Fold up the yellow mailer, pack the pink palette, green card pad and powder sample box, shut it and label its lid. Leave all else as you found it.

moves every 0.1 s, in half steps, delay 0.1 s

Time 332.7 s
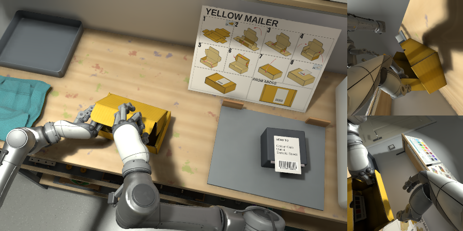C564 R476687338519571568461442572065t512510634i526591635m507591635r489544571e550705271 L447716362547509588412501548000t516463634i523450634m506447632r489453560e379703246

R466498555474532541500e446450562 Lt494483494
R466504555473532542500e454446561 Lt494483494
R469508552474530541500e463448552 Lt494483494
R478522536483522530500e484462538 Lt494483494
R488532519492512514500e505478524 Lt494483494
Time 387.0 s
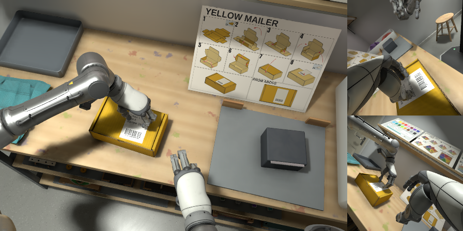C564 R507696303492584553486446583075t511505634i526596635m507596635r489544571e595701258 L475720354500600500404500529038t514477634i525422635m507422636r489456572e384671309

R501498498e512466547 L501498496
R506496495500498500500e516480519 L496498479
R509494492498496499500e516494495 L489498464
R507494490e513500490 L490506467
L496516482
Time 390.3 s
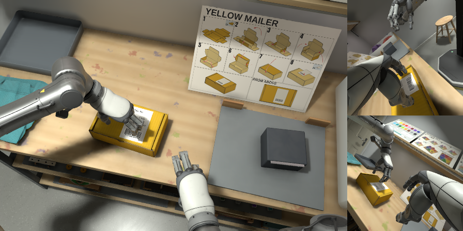C564 R508695302491585553485447583075t511505634i526596635m507596635r489544571e598696264 L459710346503600500403503525073t511494634i526404635m506404636r489456572e367661298

L405464526498492493500
L407464528498492493500
L408464526498492493500
L407464528498492493500
L407466528498492496500
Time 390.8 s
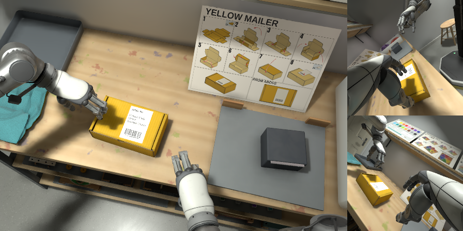C564 R508695302491585553485447583075t511505634i526596635m507596635r489544571e598696264 L434701353511599499402511518074t511494634i525404635m506403636r489456572e356651289

L414468525498492496500
L445478514
hold
hold
L504498498500500500500
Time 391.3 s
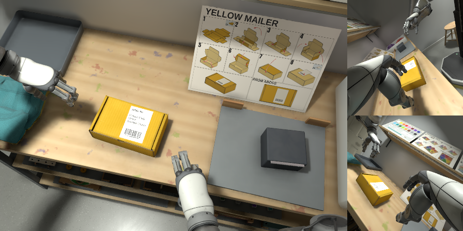C564 R508695302491585553485447583075t511505634i526596635m507596635r489544571e598696263 L420696358514599498402514513074t511494634i525404635m506403636r489456572e354647286

hold
hold
hold
hold
hold
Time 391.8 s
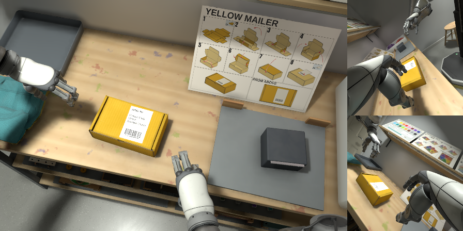C564 R508695302491585553485447583075t511505634i526596635m507596635r489544571e598696263 L420696358514599498402514513074t511494634i525404635m506403636r489456572e354647286

hold
hold
hold
hold
hold
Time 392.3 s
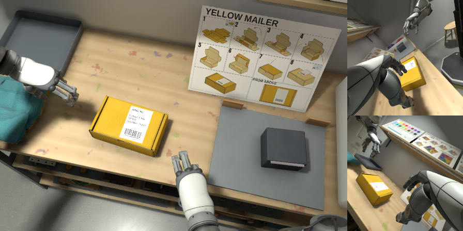C564 R508695302491585553485447583075t511505634i526596635m507596635r489544571e598696263 L420696358514599498402514513074t511494634i525404635m506403636r489456572e354647286

done
